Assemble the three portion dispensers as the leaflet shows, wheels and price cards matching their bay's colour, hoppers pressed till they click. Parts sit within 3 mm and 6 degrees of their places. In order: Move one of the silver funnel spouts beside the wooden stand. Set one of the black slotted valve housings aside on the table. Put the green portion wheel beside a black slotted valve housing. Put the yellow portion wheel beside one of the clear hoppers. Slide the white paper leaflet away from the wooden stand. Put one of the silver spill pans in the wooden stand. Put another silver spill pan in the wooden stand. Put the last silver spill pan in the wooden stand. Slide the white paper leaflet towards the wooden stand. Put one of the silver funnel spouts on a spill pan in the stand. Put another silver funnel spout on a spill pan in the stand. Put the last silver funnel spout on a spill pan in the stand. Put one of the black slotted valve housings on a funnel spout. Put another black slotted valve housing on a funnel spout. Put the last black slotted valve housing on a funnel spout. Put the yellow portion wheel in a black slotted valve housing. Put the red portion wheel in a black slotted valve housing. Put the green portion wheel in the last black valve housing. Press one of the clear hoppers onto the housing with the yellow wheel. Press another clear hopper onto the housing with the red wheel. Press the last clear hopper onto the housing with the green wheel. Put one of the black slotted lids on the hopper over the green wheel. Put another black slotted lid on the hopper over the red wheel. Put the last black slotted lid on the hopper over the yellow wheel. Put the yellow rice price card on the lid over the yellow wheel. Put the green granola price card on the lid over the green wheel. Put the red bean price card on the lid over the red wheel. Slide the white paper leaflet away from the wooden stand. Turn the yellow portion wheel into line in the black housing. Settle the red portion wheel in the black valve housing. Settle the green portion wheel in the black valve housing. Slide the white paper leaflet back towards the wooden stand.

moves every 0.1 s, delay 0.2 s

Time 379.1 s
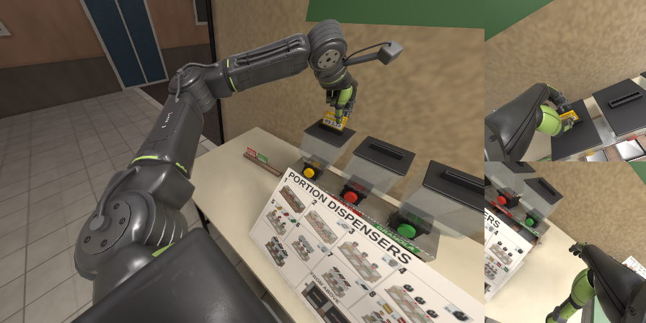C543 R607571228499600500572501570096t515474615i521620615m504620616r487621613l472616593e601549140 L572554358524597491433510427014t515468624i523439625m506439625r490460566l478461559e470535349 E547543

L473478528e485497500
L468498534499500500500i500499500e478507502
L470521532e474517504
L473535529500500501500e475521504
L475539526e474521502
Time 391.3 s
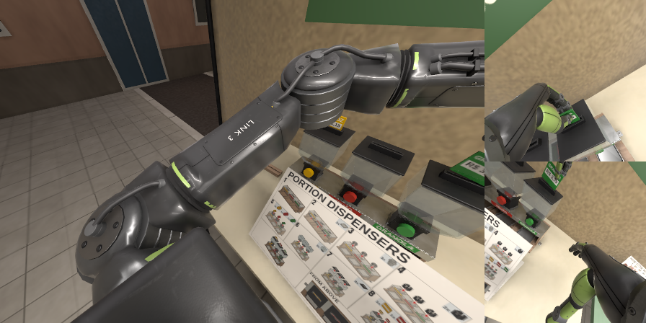C543 R607571229499600500572501570096t515474615i521620615m504620616r487621613l472616593e600549140 L623553303515599502428512432000t515461624i523447625m506447625r490457556l478458551e526521313 E547543

L497498502
hold
hold
hold
L498499499
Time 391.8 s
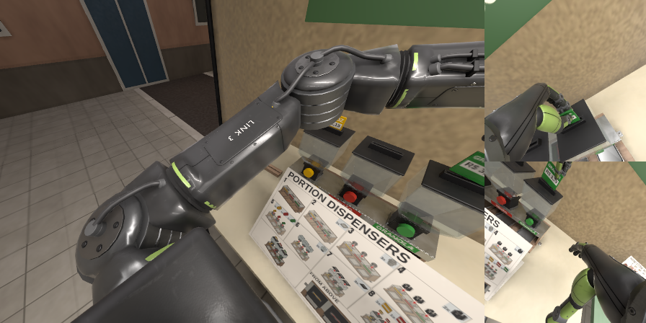C543 R607571229499600500572501570096t515474615i521620615m504620616r487621613l472616593e600549140 L623553303514599502428512432000t515461624i523447625m506447625r490457556l478458551e526521313 E547543

L498498499
L499497499501500500500
L500495499502499501500
hold
L499497499501499500500
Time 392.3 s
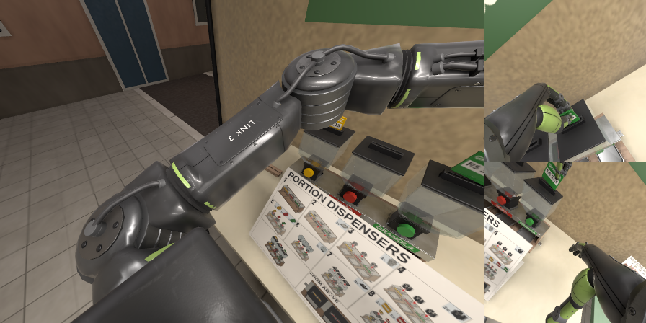C543 R607571229499600500572501570096t515474615i521620615m504620616r487621613l472616593e600549140 L623553303514599503428512432000t515461624i523447625m506447625r490457556l478458551e526521312 E547543

L499498500501500500500
hold
L498499500500500500500
hold
hold
hold
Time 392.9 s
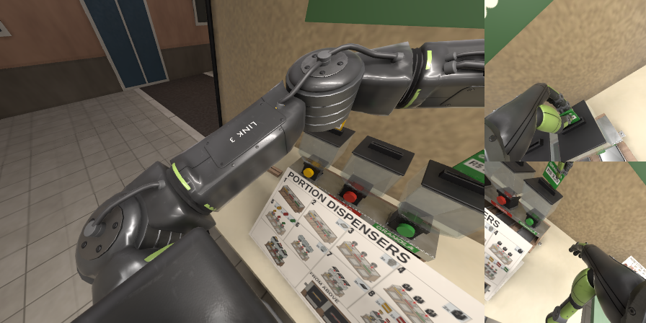C543 R607571229499600500572501570096t515474615i521620615m504620616r487621613l472616593e600549141 L623552302513599504429512431000t515461624i523447625m506447625r490457556l478458551e527521310 E547543

hold
Li499508497m500508496
L498499501
L498500501
L498502501
L498503500
L499503499
L500503498499500499500
L499503499498501497500
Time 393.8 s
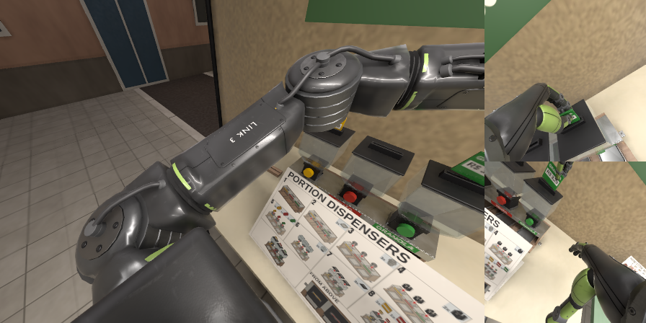C543 R607571229499600500572501570096t515474615i521620615m504620616r487621613l472616593e600549140 L623553303513599504428512431000t515461624i524447625m507447625r490457556l478458551e527521311 E547543

L496503502496500496500
L495502503495500496500
L494501503495500496500
L494501503495500496500
L495501502496500496500
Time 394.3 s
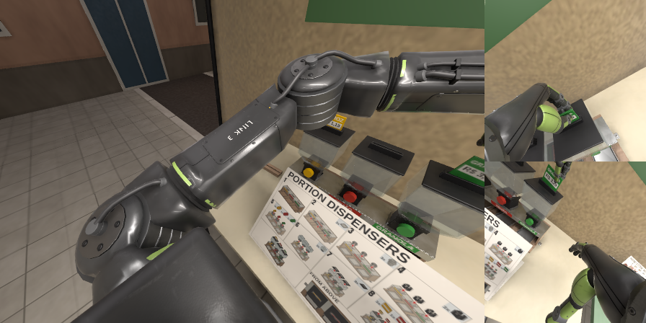C543 R607571229499600500572501570096t515474615i521620615m504620616r487621613l472616593e600549140 L623555303519598498429512431000t515461624i524447625m507447625r490457556l478458551e525523315 E547543

L497503501
L498503500
L499502499
hold
L498499500
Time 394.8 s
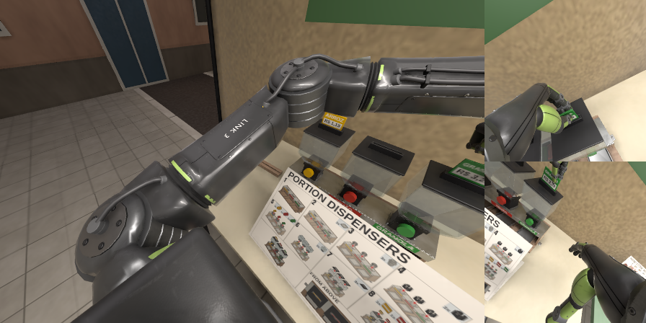C543 R607571229499600500572501570096t515474615i521620615m504620616r487621613l472616593e600549140 L622557303523597494430512430000t515461624i524447625m507447625r490457556l478458551e522525320 E547543

hold
hold
Lm498509495
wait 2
Lt502488496i499505498m500506497
Lt501497499i500501499m500502499
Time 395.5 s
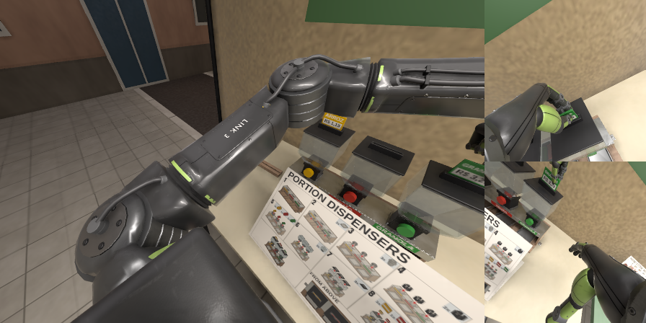C543 R607571229499600500572501570096t515474615i521620615m504620616r487621613l472616593e600549140 L622557303523597494430512430000t515461624i524447625m506447625r490457556l478458551e522525320 E547543

Lt500501500i500499500m501499500
Lt500503500i500497500m500497500
Lt500505500i500494500m500494500
Lt500506500i500494500m500493500r500501502l500500503
Lt500503500m500495500r500502506l500501504
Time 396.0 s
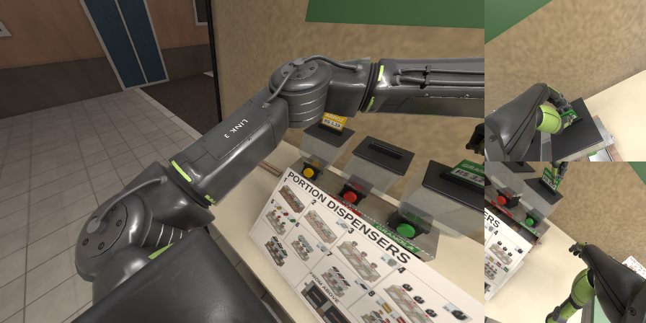C543 R607571229499600500572501570096t515474615i521620615m504620616r487621613l472616593e600549140 L622557303523597494430512430003t515463624i524445625m506445625r490457556l478458551e523525320 E547543

Lm500498500r500502504l501503504
Lr500502506l501502505
Lr500501505l500500503
Ll500500503
Lr500500502
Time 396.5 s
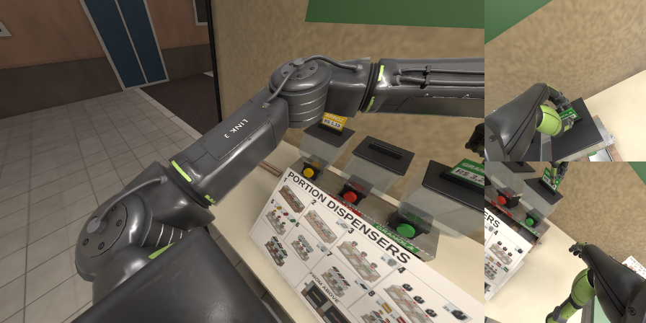C543 R607571229499600500572501570096t515474615i521620615m504620616r487621613l472616593e600549140 L622557303523597494430512430013t515467624i524439625m506439625r490459561l479461556e523525320 E547543

Lr500500501
Lt500496500i500504500m500505500r500500501l501500501
hold
Li500504500m500505500
Lt500497500i500505500m500505500
Lt500497500m500505500
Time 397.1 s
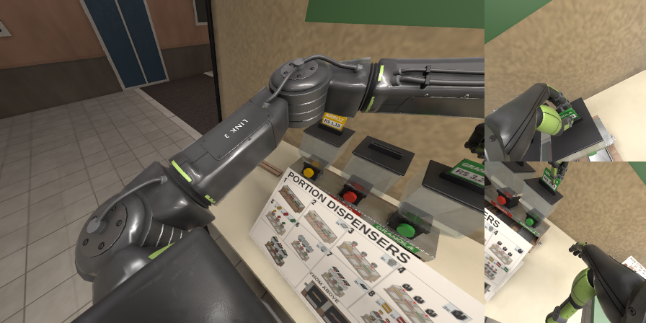C543 R607571229499600500572501570096t515474615i521620615m504620616r487621613l472616593e600549140 L622557303523597494430512430007t515465624i524442625m506442625r490460566l479461560e523525320 E547543

Lt500497500i500505500m500505500
Lt500497499i499501499m500502499
Lt501490496i498504498m500504497r500500498l500500498
Lt502483493i498506497m499507495r500500497
Lt502483493i498507497m499508495l501500497
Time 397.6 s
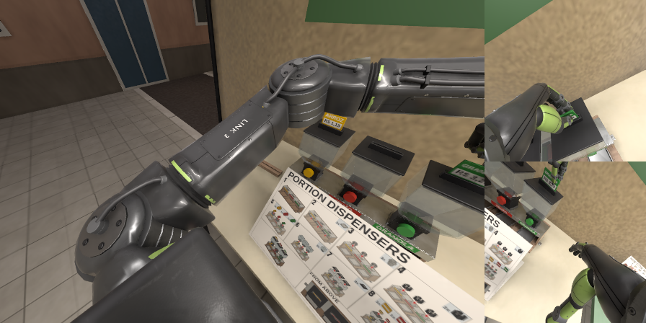C543 R607571229499600500572501570096t515474615i521620615m504620616r487621613l472616593e600549140 L622557303523597494430512430001t515463625i524447626m506447626r490460566l479461560e523525320 E547543

Lt502484494i499508497m499509495r500500497
Lr500500497l501500498
Lr500500497l500500498
Lr500500497l500500498
hold
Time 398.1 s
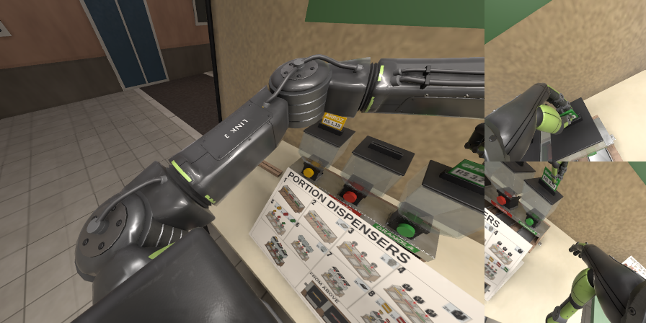C543 R607571229499600500572501570096t515474615i521620615m504620616r487621613l472616593e600549140 L622557303523597494430512430000t515461623i524447625m506447625r490460562l479461556e522525320 E547543

Lt501489496i498505498m500506497l500500499
Lt500497499i499502499m500502499r500500501l500500501
Lt500501500i500499500m500499500
Lt500503500i501497500m500497500
Lt500504500i501495500m500495500
hold
